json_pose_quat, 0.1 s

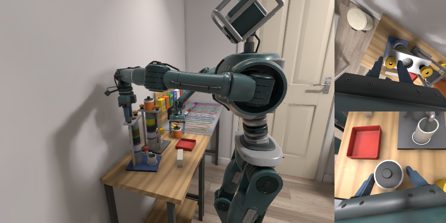R 391 -390 40, -2 57 -82, 100 4 0, 85. L 568 17 297, -1 0 -100, 9 -100 0, 39. Base. Camera 209 846 608, 18 -93 -31, -98 -18 -5
{"right": {"position": [0.391, -0.390, 0.040], "rotation": [0.214, -0.660, -0.689, -0.208], "gripper": 0.085}, "left": {"position": [0.568, 0.017, 0.297], "rotation": [0.001, 0.999, 0.047, -0.004], "gripper": 0.039}, "base": [0.000, 0.000, 0.000]}

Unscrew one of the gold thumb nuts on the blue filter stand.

{"right": {"position": [0.390, -0.390, 0.076], "rotation": [0.213, -0.663, -0.686, -0.209], "gripper": 0.050}, "left": {"position": [0.568, 0.016, 0.296], "rotation": [0.000, 0.979, -0.205, -0.004]}}
